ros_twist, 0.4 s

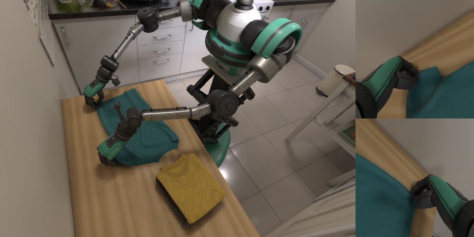R 667 -185 797, 1 3 -100, 100 3 1, 0, tips 16 47 121, 24 58 125, 4 56 125, -12 53 122, -28 54 110. L 713 121 805, 0 0 -100, -100 -4 0, 0, tips 16 -47 121, 22 -58 125, 3 -53 124, -12 -51 122, -28 -53 109. Base. Camera 749 517 1485, -43 -49 -76, -82 56 11

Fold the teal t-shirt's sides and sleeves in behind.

right_twist: {linear: {x: -0.017, y: -0.001, z: 0.044}, angular: {x: 0.00, y: -0.12, z: 0.00}}
right_gripper: {position: 0.000}
right_thumb: {thumb_x: 0.000, thumb_y: 0.004, thumb_z: 0.000}
right_index: {index_x: -0.002, index_y: -0.002, index_z: 0.000}
right_middle: {middle_x: 0.000, middle_y: -0.004, middle_z: -0.001}
right_ring: {ring_x: 0.000, ring_y: -0.007, ring_z: 0.000}
right_little: {little_x: 0.000, little_y: 0.000, little_z: 0.000}
left_twist: {linear: {x: -0.037, y: -0.002, z: 0.095}, angular: {x: 0.00, y: -0.13, z: 0.00}}
left_gripper: {position: 0.000}
left_thumb: {thumb_x: 0.001, thumb_y: -0.002, thumb_z: 0.001}
left_index: {index_x: 0.000, index_y: 0.000, index_z: 0.000}
left_middle: {middle_x: 0.000, middle_y: 0.004, middle_z: 0.000}
left_ring: {ring_x: 0.000, ring_y: 0.000, ring_z: 0.000}
left_little: {little_x: 0.000, little_y: 0.002, little_z: 0.000}
cmd_vel: {linear: {x: 0.000, y: 0.000}, angular: {z: 0.000}}
